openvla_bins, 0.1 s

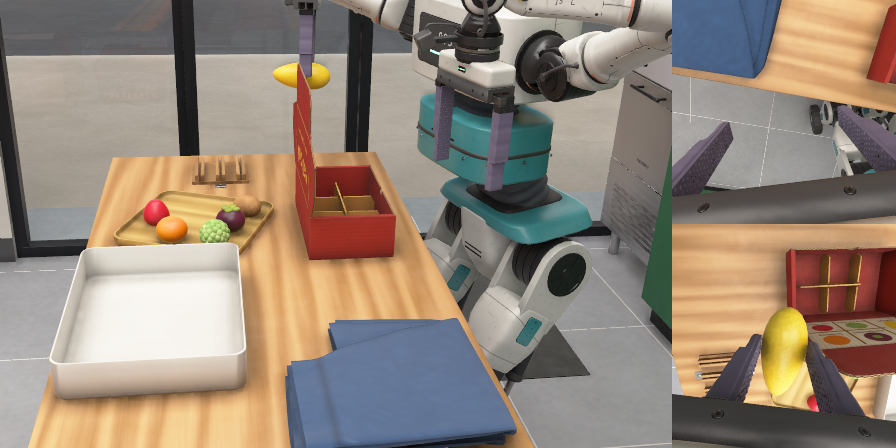R -58 -310 1685, -3 95 30, -4 29 -95, 54. L 198 -87 1276, -2 91 41, -44 -38 81, 128. Base. Camera 691, 3 -91 -41

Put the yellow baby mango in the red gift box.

142 134 124 129 126 127 102 128 128 128 128 128 128 255 128 128 128
